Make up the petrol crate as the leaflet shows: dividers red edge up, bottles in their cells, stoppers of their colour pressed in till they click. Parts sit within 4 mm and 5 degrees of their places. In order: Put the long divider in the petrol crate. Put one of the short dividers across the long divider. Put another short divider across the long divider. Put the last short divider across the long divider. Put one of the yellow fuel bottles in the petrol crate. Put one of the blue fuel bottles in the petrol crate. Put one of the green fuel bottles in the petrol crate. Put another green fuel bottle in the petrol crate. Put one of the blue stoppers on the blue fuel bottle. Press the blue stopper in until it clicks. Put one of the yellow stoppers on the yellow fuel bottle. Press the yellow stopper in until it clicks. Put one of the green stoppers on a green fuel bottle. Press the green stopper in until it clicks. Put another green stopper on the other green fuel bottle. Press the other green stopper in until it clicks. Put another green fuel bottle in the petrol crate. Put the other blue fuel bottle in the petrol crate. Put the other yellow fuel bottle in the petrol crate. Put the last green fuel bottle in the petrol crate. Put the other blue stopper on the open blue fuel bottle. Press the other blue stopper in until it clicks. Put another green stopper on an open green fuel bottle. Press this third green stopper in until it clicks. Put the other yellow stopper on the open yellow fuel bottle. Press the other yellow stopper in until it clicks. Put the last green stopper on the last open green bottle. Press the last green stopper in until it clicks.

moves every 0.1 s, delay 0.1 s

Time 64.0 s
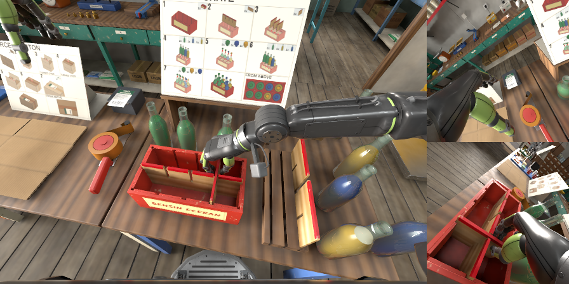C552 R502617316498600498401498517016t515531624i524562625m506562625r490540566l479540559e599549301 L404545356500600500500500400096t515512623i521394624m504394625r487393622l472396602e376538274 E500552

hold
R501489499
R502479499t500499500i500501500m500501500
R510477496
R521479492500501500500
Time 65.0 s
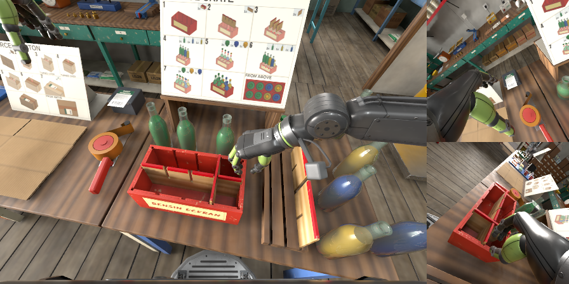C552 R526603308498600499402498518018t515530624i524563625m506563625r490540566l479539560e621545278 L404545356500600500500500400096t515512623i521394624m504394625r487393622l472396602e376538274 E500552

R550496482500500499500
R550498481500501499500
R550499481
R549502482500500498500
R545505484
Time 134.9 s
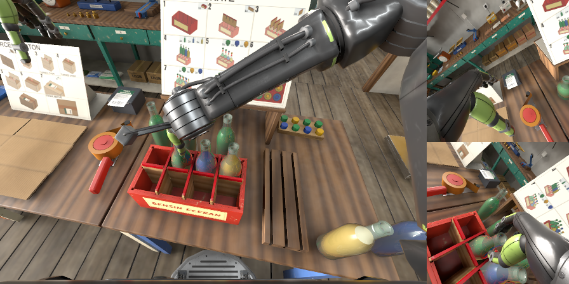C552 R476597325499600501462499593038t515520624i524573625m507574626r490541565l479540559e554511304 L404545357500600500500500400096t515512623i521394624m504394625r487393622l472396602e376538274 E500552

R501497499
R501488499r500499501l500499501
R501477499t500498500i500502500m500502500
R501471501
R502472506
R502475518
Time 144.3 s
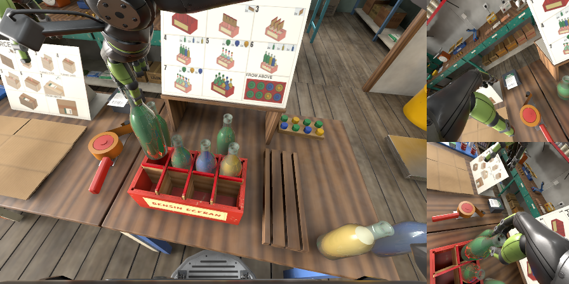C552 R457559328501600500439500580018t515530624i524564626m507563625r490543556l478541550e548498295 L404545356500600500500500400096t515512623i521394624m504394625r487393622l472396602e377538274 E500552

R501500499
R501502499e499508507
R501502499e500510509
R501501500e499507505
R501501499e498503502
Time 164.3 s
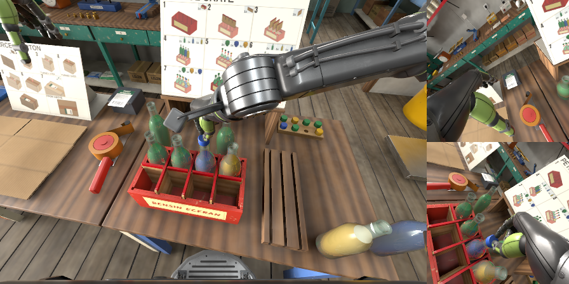C552 R494583322499600501450499587000t515543623i515565625m507543573r490541565l479539558e583520303 L404545357500600500500500400096t515512623i521394624m504394625r487393622l472396602e376538275 E500552

R502513500t501504499i501494499m500500497r500500497
R502512500m500500497r500500497l500500498
R502504500m500500497l500501498e498499500
R502496500r500501498e499493497
R501494500
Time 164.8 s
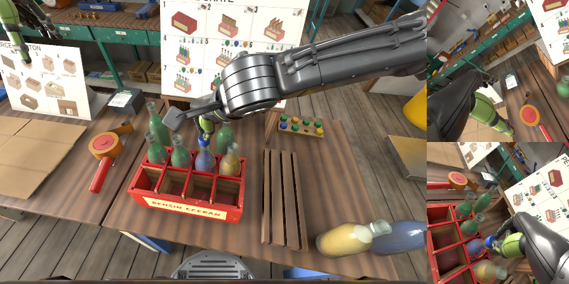C552 R494583321500600499451501587000t516546622i516561625m507543568r490541560l478540555e583518302 L404545357500600500500500400096t515512623i521394624m504394625r487393622l472396602e376538274 E500552

hold
Rt500502499i500497499m500501499
Rt499497502i499499501m499500506r500499506l501499505
hold
Ri500499501
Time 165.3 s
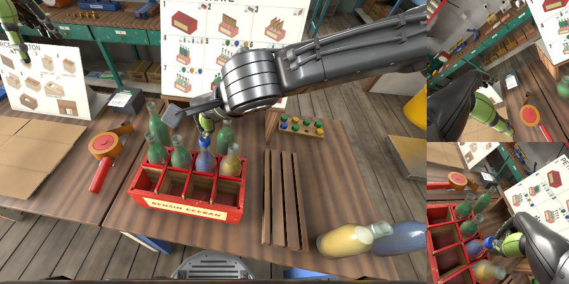C552 R494582321500600500451500587000t515544624i516560625m506543572r490540565l479539558e583517302 L404545356500600500500500400096t515512623i521394624m504394625r487393622l472396602e376538274 E500552

Ri501496501
Ri501496500
Ri500494500
R501499498501499501500i500495499
Rt501505498i501492497m500500499r500500499l500500499
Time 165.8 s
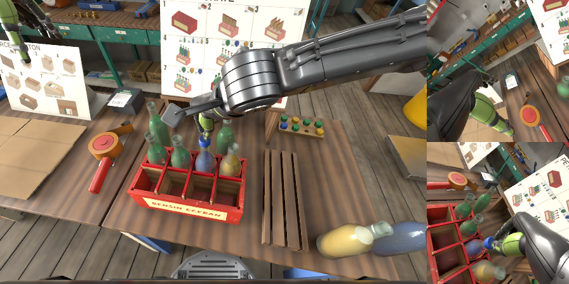C552 R494582321499600500450500587000t515543624i516555626m506543574r490540566l479539559e583518302 L404545357500600500500500400096t515512623i521394624m504394625r487393622l472396602e376538274 E500552

R501500499500500500500t501510497i502489496m501500497r500500497l500500497
Rt501505499i501496499
Ri501496499m500500497r500500497l500500497
R503496500t500503499i500497499m500500498
R508489501t500494500i499504500m499500500r500501500l501500500
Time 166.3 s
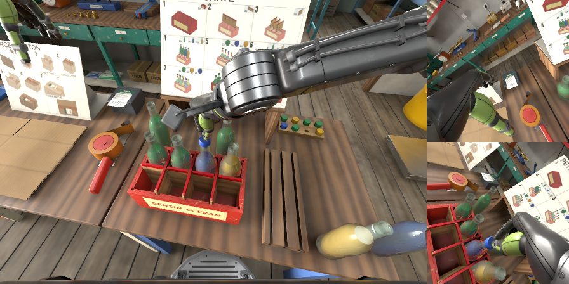C552 R494582321500600500450500587000t515543625i516554626m506543570r490540562l479539556e584518301 L404545357500600500500500400096t515512623i521394624m504394625r487393622l472396602e376538274 E500552

R517486504t500482500i499515500m500500503r500500502l500500502
R532492508t500476500i499520500m500500502l500500503 L502498498
R544499512m500500502r500500502l500500502
R551505514m500500502r500500502l500500502e544517477
R552508515r500500502e541517474
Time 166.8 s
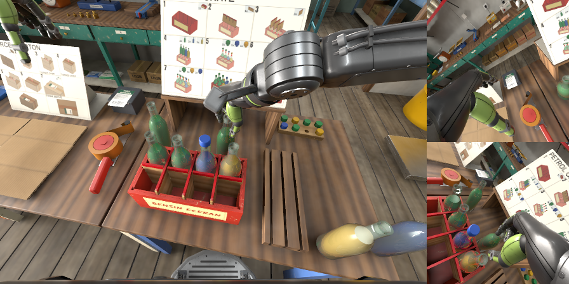C552 R512579327499600500450500587025t515519624i515574626m506543573r490540565l479539559e602522292 L404545356500600500500500400096t515512623i521394624m504394625r487393622l472396602e376538274 E500552

R551510515t500499500e538518472
R550511515
R550512514
R551512515
R551512515
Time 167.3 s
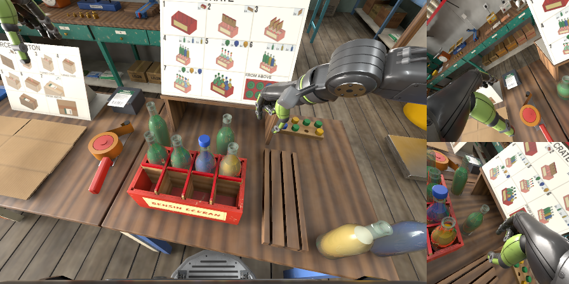C552 R540586336499600500450500587026t515518624i515575626m506543574r490540566l478539560e620533276 L404545356500600500500500400096t515512623i521394624m504394625r487393622l472396602e376538274 E500552

R550512516500500499500
R549513517e513511479
R549513518
R549511519
R549512520
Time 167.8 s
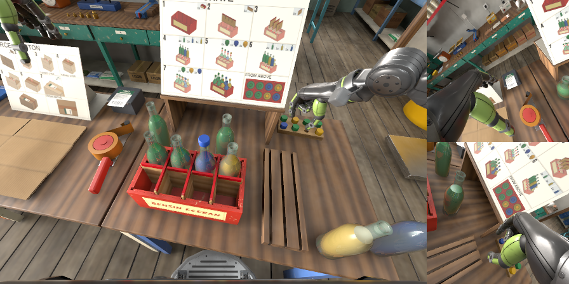C552 R567593346499600499450500587026t515518624i515575626m506543574r490540566l478539560e627541265 L404545357500600500500500400096t515512623i521394624m504394625r487393622l472396602e376538274 E500552

R547512522
R546513524
R545512526
R542512529e493502517
R539515531
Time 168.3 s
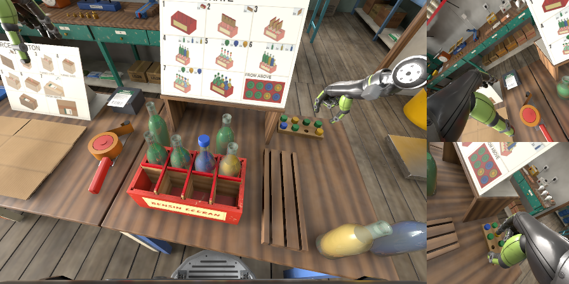C552 R591600360499600499450500587026t515518624i515575626m506543574r490540566l478539560e626544268 L404545357500600500500500400096t515512623i521394624m504394625r487393622l472396602e376538274 E500552

R536520531
R532529528500500498500
R525536523
R517543515
R511543508
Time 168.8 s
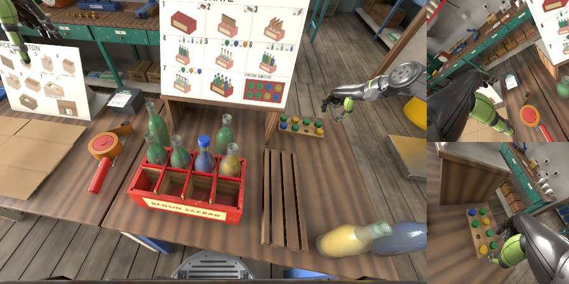C552 R607618374500600499450501586026t515518624i515575626m506543574r490540566l478539560e618553281 L404545356500600500500500400096t515512623i521394624m504394625r487393622l472396602e376538274 E500552

R506536503
R502524501e492510507
R499511499e496504504
R499501499
hold
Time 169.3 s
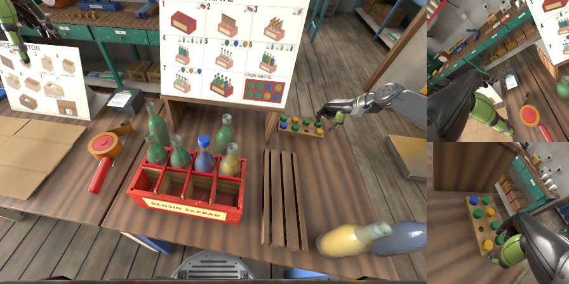C552 R608629376500600500450500587026t515518624i515575626m506543574r490540566l478539560e615559285 L404545356500600500500500400096t515512623i521394624m504394625r487393622l472396602e376538274 E500552

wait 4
R499498499
hold
hold
R500510499501501500500t500503500i500497500
R500520498t500504499i500495499
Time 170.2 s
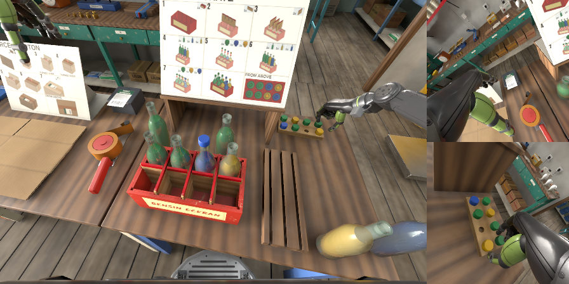C552 R608631376500600500450500587025t515519624i515575626m506543574r490540566l478539560e615560285 L404545356500600500500500400096t515512623i521394624m504394625r487393622l472396602e376538274 E500552

R499522498t501509498i501491498m500500498r500500498l501500498
R499518499t500504500i500494500m500501500r499500500l501500500
R500510499t500502501m500500501r500500501
Rt499501501i499498501r500500501
Rt500503500i500495500
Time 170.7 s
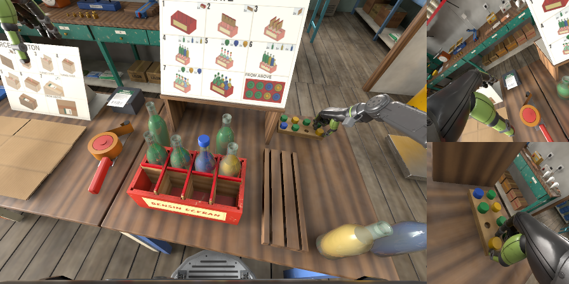C552 R608639376500600500451500587015t515525624i515567626m506543574r490540566l479539559e613564286 L404545356500600500500500400096t515512623i521394624m504394625r487393622l472396602e376538274 E500552

R500499498t500505500i500494500
Rt500502500i500497499
Rt501506499i501493498m500500499r500500499l500500499
Rt501511497i502488496m500500497r500500497l500500497
Rt501513496i502486496
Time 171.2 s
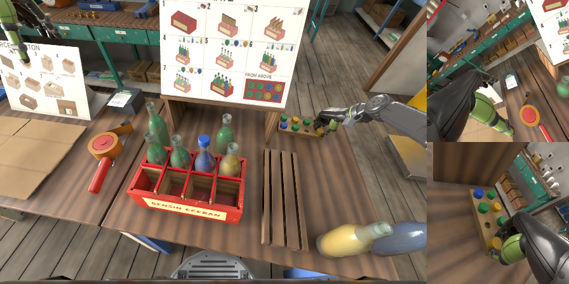C552 R608639376500600501451500587013t515527624i515565626m506543573r490540565l479539558e614564286 L404545356500600500500500400096t515512623i521394624m504394625r487393622l472396602e376538274 E500552

Rm500500497r500500497l501500497
Rt501513497i502486496m500500497r500500497l501501498
R500496499m500500497l501501498
R499486499m500500497r500500497l500500498
R498474498
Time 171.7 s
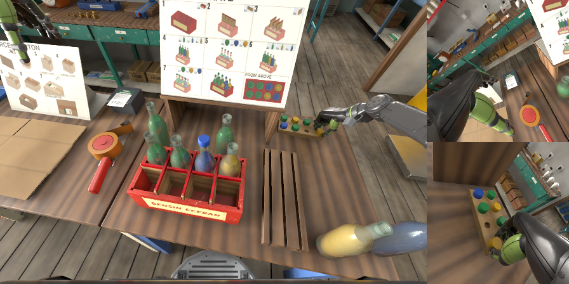C552 R608637376500600500451500587012t515527624i515565625m506543569r490540561l479540555e614563285 L404545356500600500500500400096t515512623i521394624m504394625r487393622l472396602e376538274 E500552

R491464492500498500500m500500497r500501497l500500498e511476491
R483459485500495500500
R475461479500494500500m500500497r500501498l500501498
R469466474500493501500
R466469471500492501500m500501498r500501498l500501499
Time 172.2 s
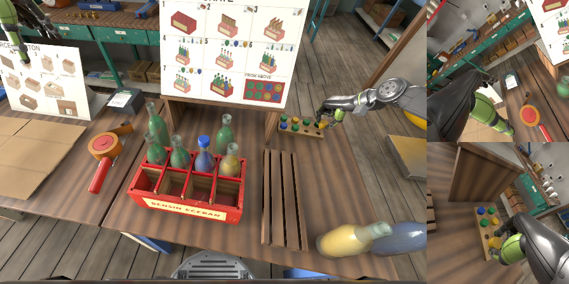C552 R598618367500600501443499582012t515527624i515565625m507544565r490541557l479541552e622551275 L404545356500600500500500400096t515512623i521394624m504394625r487393622l472396602e375538274 E500552

R465472470499491500500
R464475470499491500500
R462476469499492501500m500501499r499502499e506490486
R462478468499492501500e505489487
R462478468500492501500
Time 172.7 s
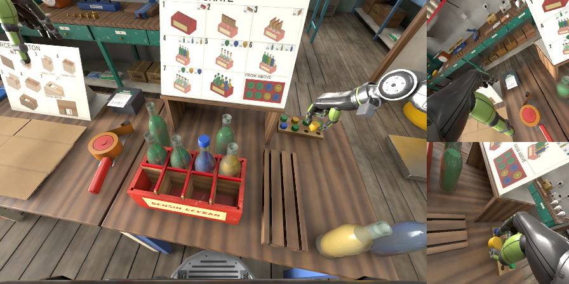C552 R578605351500600500431500572013t515527624i515565625m507545563r490543556l478541551e627545266 L404545356500600500500500400096t515512623i521394624m504394625r487393622l472396602e376538274 E500552

R462479468500492500500
R462478470499491500500
R461479471499491501500
R459479472500492501500
R459479472500492500500
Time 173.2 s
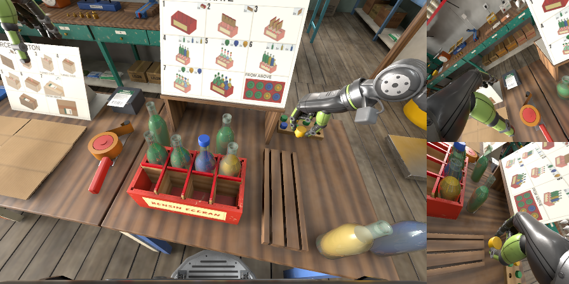C552 R557593335500600501421500561013t515527624i515565625m507545563r490543556l478541551e627542264 L404545357500600500500500400096t515512623i521394624m504394625r487393622l472396602e376538274 E500552

R459479474499492500500e493486513
R457479475499492501500
R456479478500492501500
R454479482500491500500
R454479486499492500500
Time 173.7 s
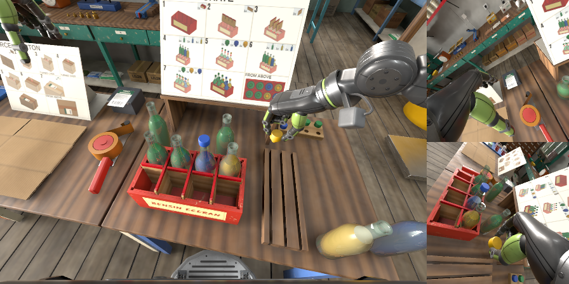C552 R533582322501600500412500548013t515527624i515565625m507545563r490543556l478541551e621534275 L404545357500600500500500400096t515512623i521394624m504394625r487393622l472396602e376538274 E500552

R454481489499493501500e473478530
R457482490500493501500e473478526
R466485492501495501500
R476489494
R488494496
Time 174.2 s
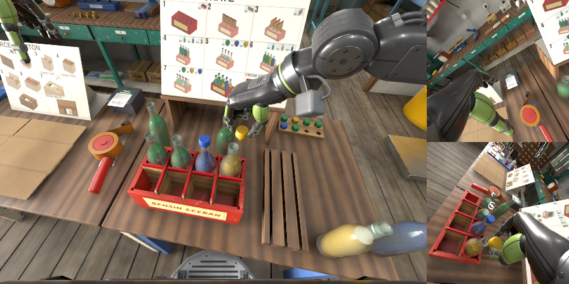C552 R513574318500600500408500539013t515527624i515565625m507545563r490543556l478541551e609525287 L404545356500600500500500400096t515512623i521394624m504394625r487393622l472396602e376538274 E500552

hold
hold
hold
hold
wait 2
R502499499
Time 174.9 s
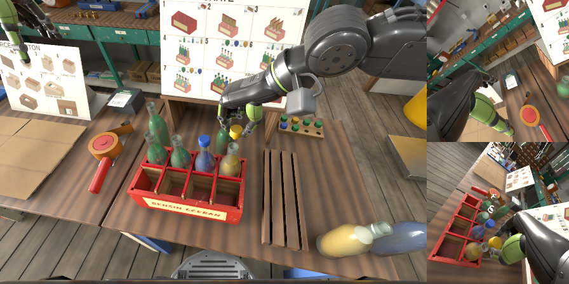C552 R511574318500600500408500539013t515527624i515565625m507545563r490543556l478541551e608524288 L404545356500600500500500400096t515512623i521394624m504394625r487393622l472396602e376538274 E500552

hold
hold
hold
R501508499
R500516500
R500516500
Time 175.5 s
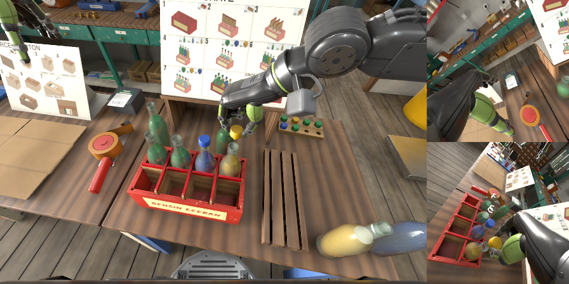C552 R512576318500600500408500539013t515527624i515565625m507545563r490543556l478541551e608526289 L404545356500600500500500400096t515512623i521394624m504394625r487393622l472396602e376538274 E500552

R501513499
R501510499
R501508499
R501508499
R501507499
